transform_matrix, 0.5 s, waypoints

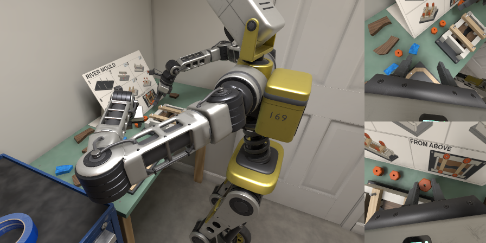R 529 -163 60, 39 23 -89, 51 -86 0, 30. L 427 156 135, 38 -45 -81, -77 -64 0, 65. Base. Camera -71 671 614, 39 -74 -55, -88 -48 2
right matrix: 0.770 0.506 0.389 0.529 0.452 -0.863 0.228 -0.163 0.451 0.001 -0.893 0.060; gripper: 0.030
left matrix: 0.515 -0.770 0.376 0.427 -0.622 -0.638 -0.454 0.156 0.589 0.000 -0.808 0.135; gripper: 0.065
base: 0.000 0.000 0.000

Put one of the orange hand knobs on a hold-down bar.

right matrix: 0.766 0.514 0.387 0.478 0.459 -0.858 0.231 -0.140 0.451 0.001 -0.893 0.101; gripper: 0.000
